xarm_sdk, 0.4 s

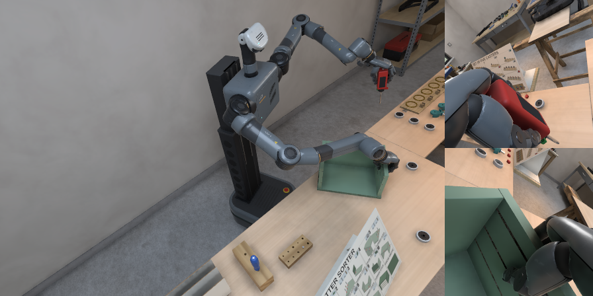R 686 35 122, 0 0 -100, 68 74 1, 8, tips 25 36 122, 25 65 125, 6 55 122, -13 51 118. L 559 419 341, 14 4 -99, -96 -26 -14, 35, tips 26 -22 123, 26 -73 125, 6 -73 124, -14 -66 121. Base. Camera 668 -935 1187, -51 51 -69, 81 55 -20
right.set_servo_cartesian([685.8, 34.7, 121.8, 179.7, 0.0, 137.3])
right.set_gripper_position(68)
right.move_thumb(24.8, 36.1, 122.3)
right.move_index(25.2, 65.3, 125.2)
right.move_middle(5.6, 55.4, 122.5)
right.move_ring(-12.9, 50.5, 118.1)
left.set_servo_cartesian([559.3, 418.8, 340.8, -171.8, 0.1, -74.8])
left.set_gripper_position(309)
left.move_thumb(25.6, -21.5, 123.1)
left.move_index(25.9, -72.9, 125.1)
left.move_middle(5.6, -72.9, 124.2)
left.move_ring(-14.3, -66.2, 121.3)
base.move(0.0, 0.0, 0.0)

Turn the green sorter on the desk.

right.set_servo_cartesian([655.3, 66.6, 122.6, 179.7, -0.3, 155.3])
right.set_gripper_position(0)
right.move_thumb(15.3, 77.2, 97.4)
right.move_index(22.1, 33.1, 110.1)
right.move_middle(5.6, 48.9, 119.3)
right.move_ring(-12.9, 51.0, 119.1)
left.set_servo_cartesian([558.3, 418.3, 342.6, -171.8, 0.1, -74.8])
left.set_gripper_position(175)
left.move_thumb(27.8, -67.5, 102.1)
left.move_index(22.8, -41.3, 113.8)
left.move_middle(5.6, -57.8, 118.7)
